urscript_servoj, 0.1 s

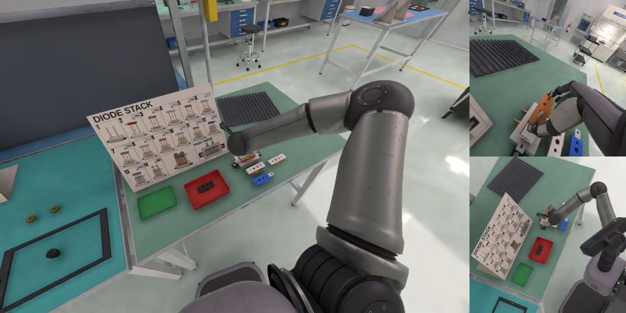R joints 127 37 33 116 62 72 -13, 527 -209 101, 44 10 -89, 21 -98 -1, 40, tips 14 6 105, 13 79 106, 6 38 53, -9 36 47. Torso joints 735. Base. Head -18 52. Camera 123 -25 601, 58 -19 -79, -31 -95 0
servoj([2.2231, 0.6470, 0.5834, 2.0172, 1.0875, 1.2515, -0.2228])
rq_move(129)
set_thumb([0.014, 0.006, 0.105])
set_index([0.013, 0.079, 0.106])
set_middle([0.006, 0.038, 0.053])
set_ring([-0.009, 0.036, 0.047])
set_torso([0.735])
set_base([0.000, 0.000, 0.0000])
set_head([-0.3146, 0.9080])

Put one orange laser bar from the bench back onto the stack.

servoj([2.2087, 0.6442, 0.5784, 2.0148, 1.0733, 1.2462, -0.2090])
rq_move(175)
set_thumb([0.014, 0.022, 0.104])
set_index([0.014, 0.064, 0.108])
set_base([0.000, 0.000, -0.0001])
set_head([-0.3142, 0.9053])
